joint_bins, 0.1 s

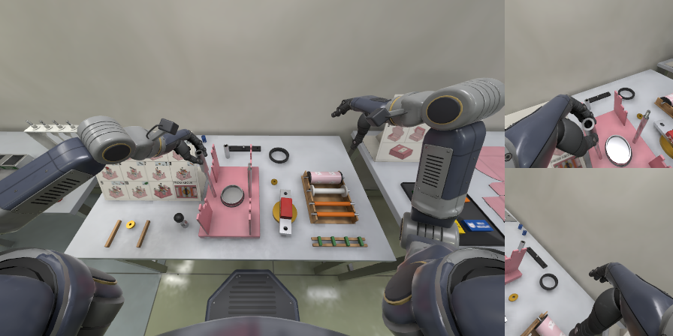R joints 51 58 -33 112 53 -98 6, 502 -271 1094, 25 6 -97, 94 24 25, 96, tips 15 -12 123, 21 105 125, 4 106 126, -13 107 122, -28 104 102. L joints 71 82 -80 121 73 -60 59, 454 160 1023, 1 -44 -90, -100 1 -2, 14, tips 15 -31 124, 24 -59 125, 5 -63 125, -10 -43 56, -22 -42 51. Torso joints 559. Base. Head 0 52. Camera 108 0 1413, 61 0 -79, 0 -100 0

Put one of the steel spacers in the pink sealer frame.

128 128 128 128 128 128 128 255 128 128 128 128 128 128 128 128 128 128 128 128 128 128 128 129 126 126 129 126 129 128 1 128 128 128 128 128 128 128 128 128 128 128 128 128 128 128 128 128 128 128 128 128
